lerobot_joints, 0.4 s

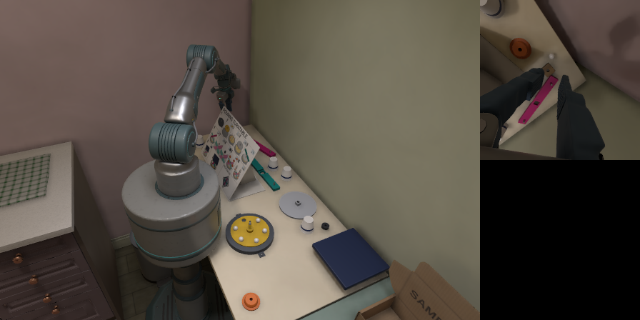R joints -71 64 60 -6 43 115, 303 722 180, 14 18 -97, 62 75 23, 29. Torso joints 337. Base. Camera 111 -842 1022, 13 78 -61, 99 -16 0
{"j1.pos": -70.7, "j2.pos": 64.2, "j3.pos": 60.3, "j4.pos": -6.4, "j5.pos": 43.0, "j6.pos": 114.7, "grip.pos": 32, "t1.pos": 336.7, "forward.pos": 0.0, "left.pos": 0.0, "turn_left.pos": 0.0}

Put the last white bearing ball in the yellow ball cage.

{"j1.pos": -72.8, "j2.pos": 76.6, "j3.pos": 48.5, "j4.pos": -13.0, "j5.pos": 44.4, "j6.pos": 138.8, "grip.pos": 32, "t1.pos": 336.7, "forward.pos": 0.0, "left.pos": 0.1, "turn_left.pos": 0.0}
